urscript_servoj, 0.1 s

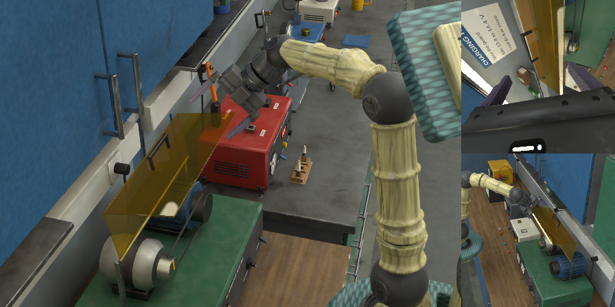R joints 40 8 1 93 45 60 28, 524 -206 1531, 67 24 -70, -72 -1 -69, 110. Torso joints 925. Camera 115 939 2256, 25 -79 -56, -96 -30 -2
servoj([0.7033, 0.1480, 0.0157, 1.6254, 0.7796, 1.0479, 0.4810])
rq_move(0)
set_torso([0.925])

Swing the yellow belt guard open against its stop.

halt
